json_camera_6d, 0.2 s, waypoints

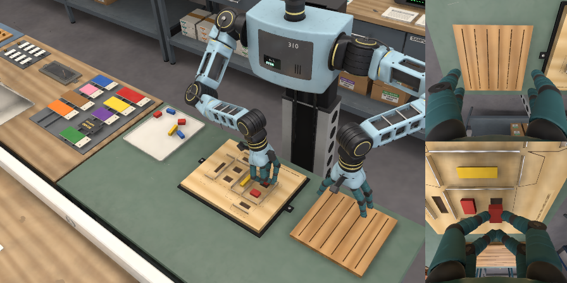R 181 120 1411, 30 80 52, 64 -57 51, 15, tips 18 -16 130, 19 15 130, -19 5 130, -19 -5 130. L 366 156 1210, 10 72 68, -76 -39 52, 112, tips 18 66 131, 19 -66 131, -19 -66 131, -19 66 131. Base. Camera 1124, -10 -73 -68
{"right": {"position": [0.181, 0.120, 1.411], "rotation": [-0.708, -0.183, 0.682, 0.640, -0.575, 0.510], "gripper": 0.015, "thumb": [0.018, -0.016, 0.130], "index": [0.019, 0.015, 0.130], "middle": [-0.019, 0.005, 0.130], "ring": [-0.019, -0.005, 0.130]}, "left": {"position": [0.366, 0.156, 1.210], "rotation": [-0.644, 0.570, -0.510, -0.758, -0.388, 0.524], "gripper": 0.112, "thumb": [0.018, 0.066, 0.131], "index": [0.019, -0.066, 0.131], "middle": [-0.019, -0.066, 0.131], "ring": [-0.019, 0.066, 0.131]}, "base": [0.000, 0.000, 0.000]}

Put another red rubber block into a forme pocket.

{"right": {"position": [0.181, 0.120, 1.411], "rotation": [-0.708, -0.181, 0.683, 0.640, -0.574, 0.511], "gripper": 0.000, "thumb": [0.018, 0.005, 0.120], "index": [0.019, -0.019, 0.109], "middle": [-0.019, -0.026, 0.107], "ring": [-0.019, 0.025, 0.108]}, "left": {"position": [0.367, 0.157, 1.210], "rotation": [-0.644, 0.570, -0.510, -0.758, -0.388, 0.524], "gripper": 0.112, "thumb": [0.018, 0.066, 0.131], "index": [0.019, -0.066, 0.131], "middle": [-0.019, -0.065, 0.131], "ring": [-0.019, 0.065, 0.131]}, "base": [0.000, 0.000, 0.000]}
